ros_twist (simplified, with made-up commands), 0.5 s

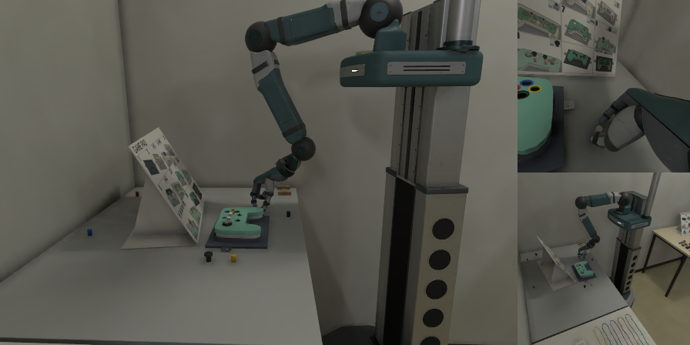R 383 -108 800, 24 22 -95, 68 -73 0, 11, tips 15 28 125, 15 65 125, 6 43 75. Base. Camera 450 1022 1178, -6 -97 -23, -100 6 -1

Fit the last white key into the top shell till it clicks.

twist: {linear: {x: 0.000, y: 0.000, z: 0.000}, angular: {x: 0.00, y: 0.00, z: 0.00}}
gripper: {position: 0.000}
thumb: {thumb_x: -0.002, thumb_y: 0.018, thumb_z: 0.000}
index: {index_x: 0.000, index_y: -0.014, index_z: 0.000}
middle: {middle_x: 0.000, middle_y: 0.000, middle_z: 0.000}
cmd_vel: {linear: {x: 0.000, y: 0.000}, angular: {z: 0.000}}
